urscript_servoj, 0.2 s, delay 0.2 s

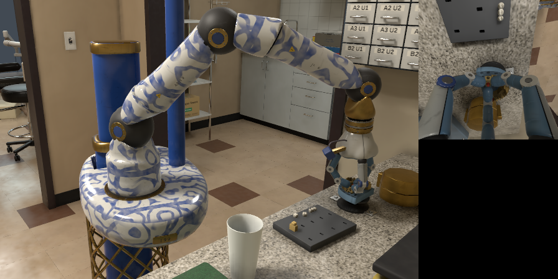R joints -41 39 25 80 -13 61 -92, 343 472 62, -3 9 -100, -93 36 6, 11, tips 0 -14 133, 12 6 134, -11 6 133. Torso joints 518. Base. Camera 995 -148 463, -88 34 -32, 35 94 1
servoj([-0.7193, 0.6802, 0.4345, 1.3985, -0.2268, 1.0581, -1.6114])
rq_move(235)
set_thumb([0.000, -0.014, 0.133])
set_index([0.012, 0.006, 0.134])
set_middle([-0.011, 0.006, 0.133])
set_torso([0.518])
set_base([0.000, 0.000, 0.0000])

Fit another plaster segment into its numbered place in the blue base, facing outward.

servoj([-0.7197, 0.6823, 0.4340, 1.4010, -0.2279, 1.0533, -1.6107])
rq_move(232)
set_thumb([0.000, -0.016, 0.133])
set_index([0.013, 0.007, 0.133])
set_middle([-0.013, 0.006, 0.133])
